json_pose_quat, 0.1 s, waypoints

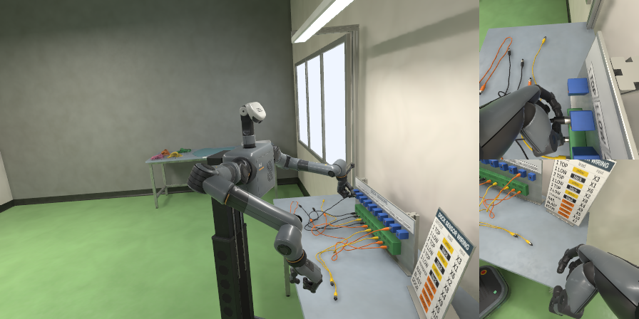R 423 -449 195, -38 17 -91, 89 34 -30, 12, tips 18 26 107, 26 66 109, 6 44 75, -13 40 67. L 474 509 171, 63 -14 -76, 59 -54 59, 0, tips 14 -37 107, 25 -58 110, 6 -45 64, -14 -43 57. Base. Camera 685 -1326 849, -45 86 -22, 89 45 -9
{"right": {"position": [0.423, -0.449, 0.195], "rotation": [0.207, -0.574, -0.791, 0.042], "gripper": 0.012, "thumb": [0.018, 0.026, 0.107], "index": [0.026, 0.066, 0.109], "middle": [0.006, 0.044, 0.075], "ring": [-0.013, 0.040, 0.067]}, "left": {"position": [0.474, 0.509, 0.171], "rotation": [0.220, 0.837, 0.425, 0.267], "gripper": 0.000, "thumb": [0.014, -0.037, 0.107], "index": [0.025, -0.058, 0.110], "middle": [0.006, -0.045, 0.064], "ring": [-0.014, -0.043, 0.057]}, "base": [0.000, 0.000, 0.000]}

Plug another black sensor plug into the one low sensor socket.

{"right": {"position": [0.424, -0.450, 0.194], "rotation": [0.208, -0.574, -0.791, 0.042], "gripper": 0.013, "index": [0.026, 0.067, 0.109], "middle": [0.006, 0.044, 0.074], "ring": [-0.013, 0.040, 0.069]}, "left": {"position": [0.481, 0.508, 0.176], "rotation": [0.221, 0.837, 0.419, 0.274], "thumb": [0.021, -0.057, 0.094], "index": [0.024, -0.035, 0.093], "ring": [-0.013, -0.042, 0.057]}}
